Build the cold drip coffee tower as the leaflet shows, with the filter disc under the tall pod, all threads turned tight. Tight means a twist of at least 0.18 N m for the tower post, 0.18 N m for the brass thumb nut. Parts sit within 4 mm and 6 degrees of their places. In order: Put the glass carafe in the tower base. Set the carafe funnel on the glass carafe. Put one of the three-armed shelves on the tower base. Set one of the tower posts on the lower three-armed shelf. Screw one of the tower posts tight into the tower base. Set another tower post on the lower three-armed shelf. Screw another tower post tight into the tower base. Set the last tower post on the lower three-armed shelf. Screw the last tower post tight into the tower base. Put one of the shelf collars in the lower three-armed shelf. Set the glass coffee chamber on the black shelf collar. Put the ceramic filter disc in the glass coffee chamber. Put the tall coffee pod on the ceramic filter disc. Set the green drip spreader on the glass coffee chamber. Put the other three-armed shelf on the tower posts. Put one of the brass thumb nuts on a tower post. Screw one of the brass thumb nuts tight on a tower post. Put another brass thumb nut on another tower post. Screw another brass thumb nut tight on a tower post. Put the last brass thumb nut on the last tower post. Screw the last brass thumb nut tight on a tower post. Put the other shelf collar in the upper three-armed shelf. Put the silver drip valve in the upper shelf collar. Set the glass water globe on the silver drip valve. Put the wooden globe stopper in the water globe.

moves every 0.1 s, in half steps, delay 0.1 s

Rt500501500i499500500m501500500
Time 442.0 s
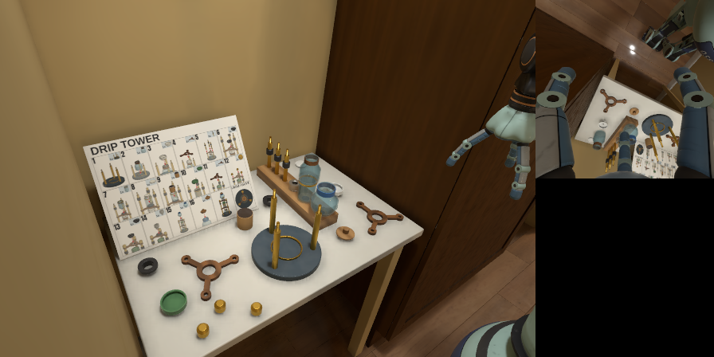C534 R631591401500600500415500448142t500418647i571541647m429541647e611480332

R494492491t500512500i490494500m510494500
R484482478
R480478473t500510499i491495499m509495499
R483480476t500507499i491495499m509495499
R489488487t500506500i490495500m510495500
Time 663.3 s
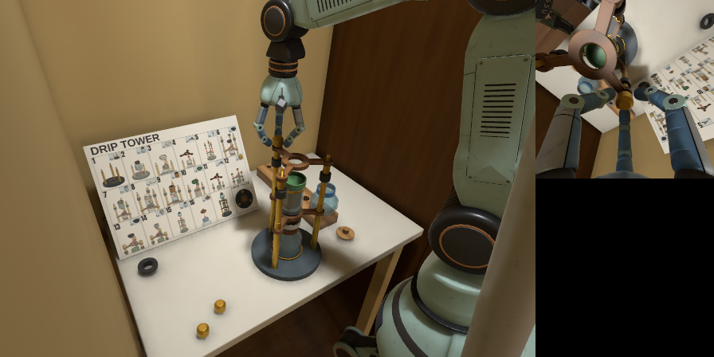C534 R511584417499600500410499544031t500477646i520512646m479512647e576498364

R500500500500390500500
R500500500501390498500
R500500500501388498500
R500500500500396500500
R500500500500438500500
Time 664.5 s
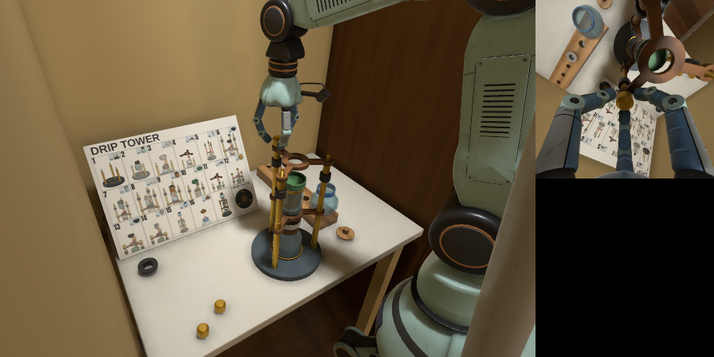C534 R511584417499600500429500430028t500478646i519511647m481511647e576498365

R500500500500516500500t500504500i496497500m504498500
R500500500500522500500t500501500i499499500m501499500
R500500500500532500500t500508496i489494494m511493494
R500502500500546500500t500515492i479489487m520488487
R500500500500572500500t500520489i474486482m525484482
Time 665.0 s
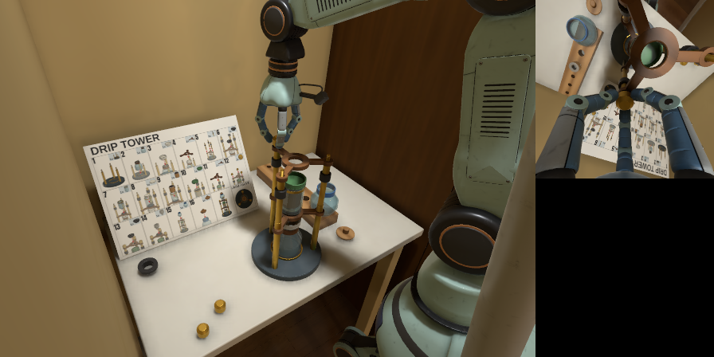C534 R511584417499600500415500447021t500482646i516509646m484510646e576498364

R500500500500600500500i475487484
R500498500500610500500m523485484
R500498500500612500500i475488484
R500498500500614500500
R500498500500612500500
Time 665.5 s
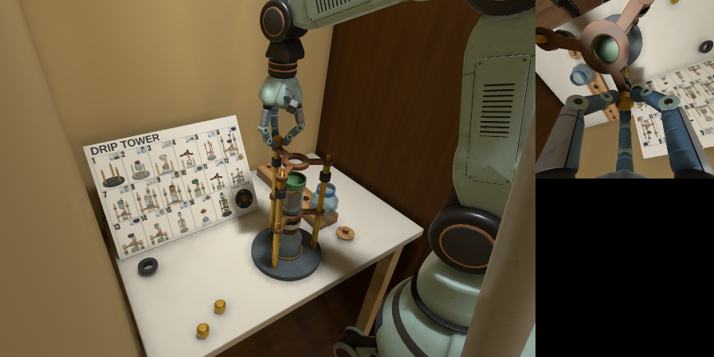C534 R511585417500600500413500549019t500483645i516508646m485509645e576498365

R500498500500614500500
R500498500500606500500
R500500500502580501500
R500500500502552501500
R500500500500538500500i474489484m522484484
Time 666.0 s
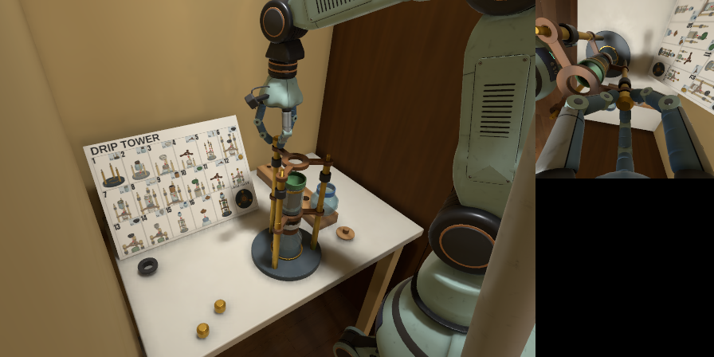C534 R511585417499600500475499597019t500483645i516508645m485510645e576498365

R500500500500536500500
R500500500500536500500
R500500500500536500500
R500500500500536500500
R500500500500536500500i473491484m521482484
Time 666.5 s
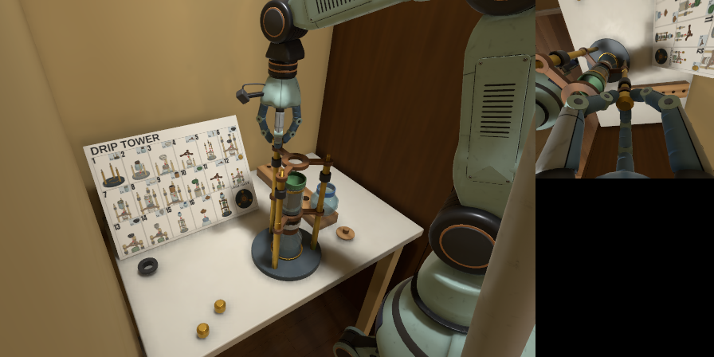C534 R511585417500600500509500600019t500483645i516507645m486510645e576498365

R500500500500528500500
R499500502500518500500
R499500502500512500500
R500500500500512500500
R500500500500514500500i472493484m520481485
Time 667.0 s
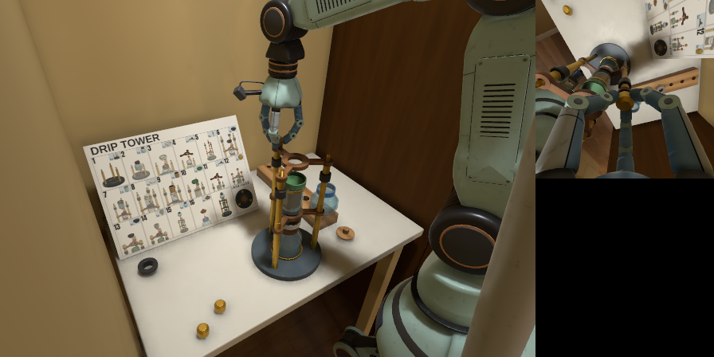C534 R511585417500600500529500596019t500483645i516507645m486510645e576498365

R499500502500514500500
R500500500500500500500m519480485
hold
hold
Ri471494484m519480485
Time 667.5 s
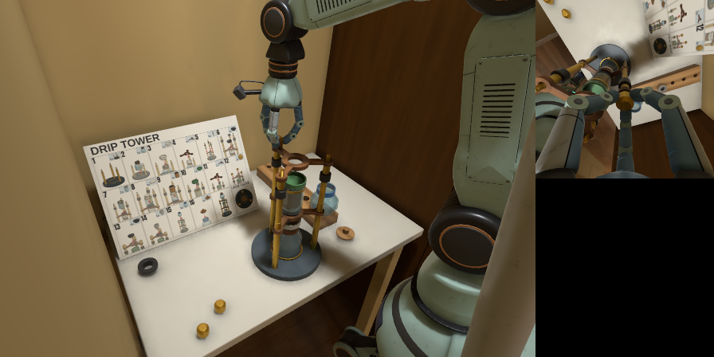C534 R511585417499600500532500595019t500483645i516507646m486510645e576498364

hold
Rt501517491i475491485m520484486
Rt500508497i488497495m509491495
Rt500499500i501500500m499500500
Rt500497500i502502500m498501500
Rt500496500i503503500m496502500
Rt500491500i507506500m491503500
Ri507506501m491503501
Rt500494501i505504501
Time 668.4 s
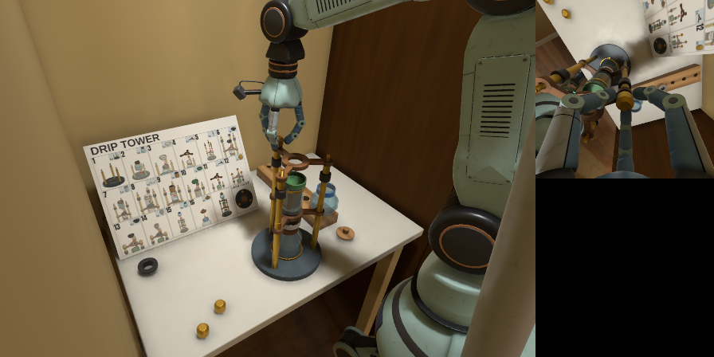C534 R511585417499600500532500595036t500473646i523512646m478514646e576498365

hold
Ri500501500m499500500
R500498500
R498480496500496500500
R495456489500492500500
R487460466500478500500
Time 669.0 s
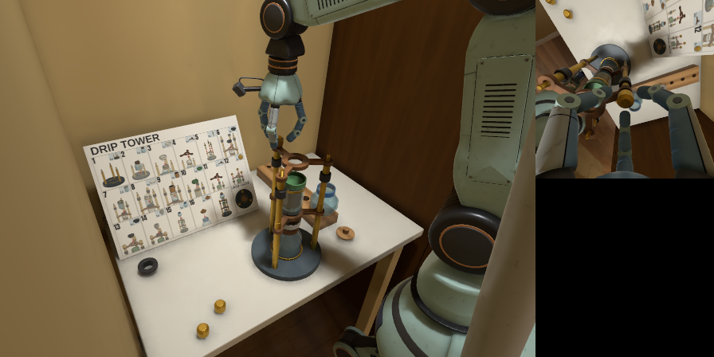C534 R511582417499600500530500595041t500471647i525514647m476515646e576498364

R474484440500458500500
R464516427498444499500m499500500
R458544428498434499500
R456562431498428499500
R459570434500426500500
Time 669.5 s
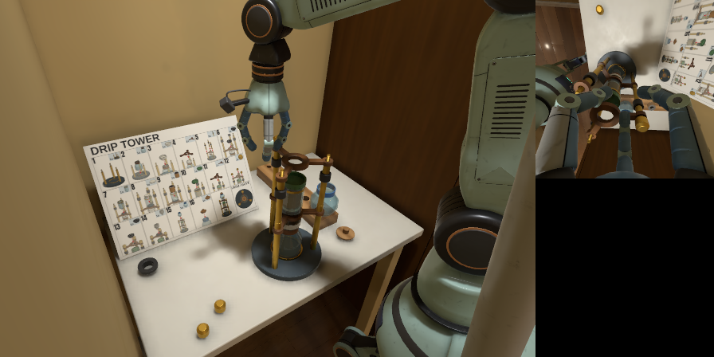C534 R502584400500600500483500598042t500471647i525514647m475515646e577497362

R463572439499426502500
R468572442497424500500
R469574443497420500500
R471574445499420502500
R475574445499422502500
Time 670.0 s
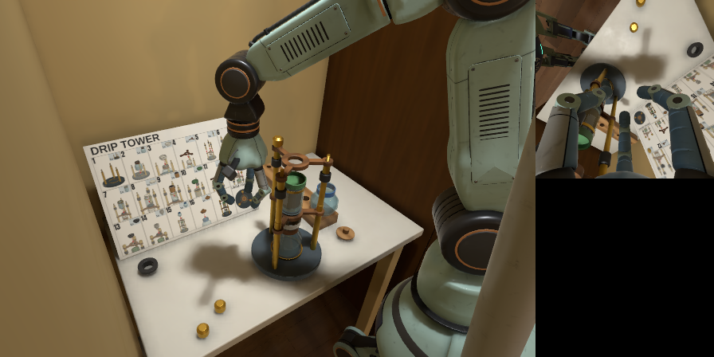C534 R493604383501600500421500561042t500471647i525514647m475515646e567500364

R475574445499424502500
R476578448499424502500
R476580448499422502500
R477582446497424500500
R477584449497426500500
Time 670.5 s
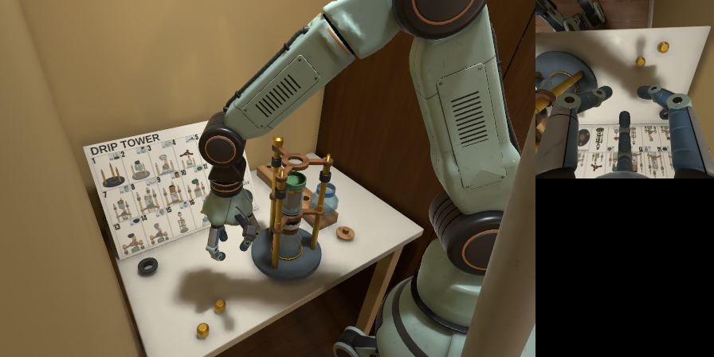C534 R486626368500600501400500491042t500471647i525514647m475515646e553505364

R478588455499432502500
R484592461499444502500
R490576476499466502500
R497552490499486502500
R500528497
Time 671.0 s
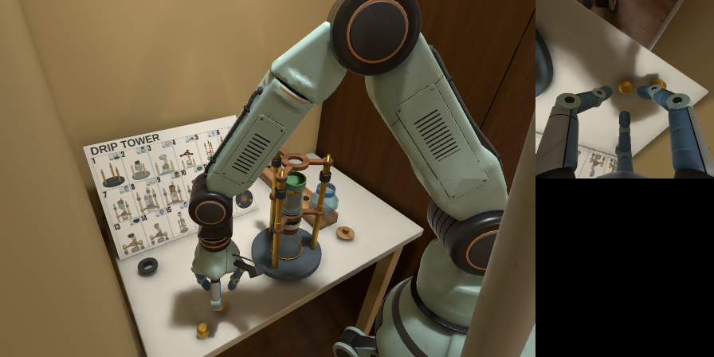C534 R481648359500600500416500445042t500471647i525514647m475515646e535516362

R500510500
R500502500500500500500
hold
hold
R502520501t500503500i498499500m502499500
R500538503t500505500i496498500m504498500
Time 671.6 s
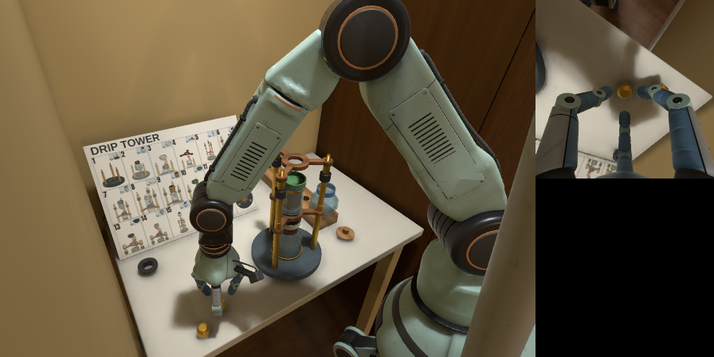C534 R481651358500600500417500444042t500471647i525514647m475515646e532518362

R499538502t500505500
R500528500502500501500t500505500i496497500m504498500
Rt500505500i496497500m504498500
R500504500t500505500i496497500m504498500
Rt500505500i496498500m504498500
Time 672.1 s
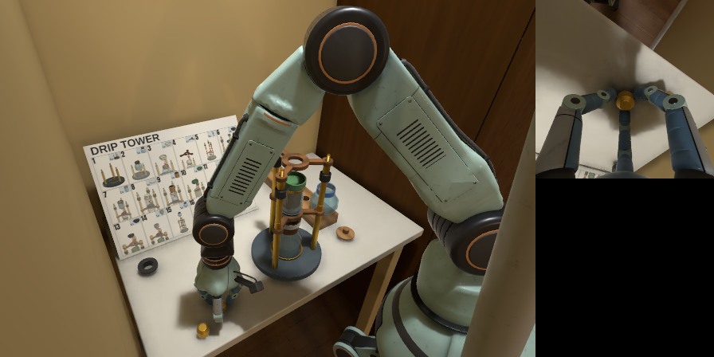C534 R481659359500600500417500444030t500478647i520511647m479512647e528523362

R500500500t500505500i495498500m504497500
Rt500500499i499500500m504497500
Rt500503499i497498499m503498499
Rt500508496i491494495m509495495
Rt500511495i487492493m512494493
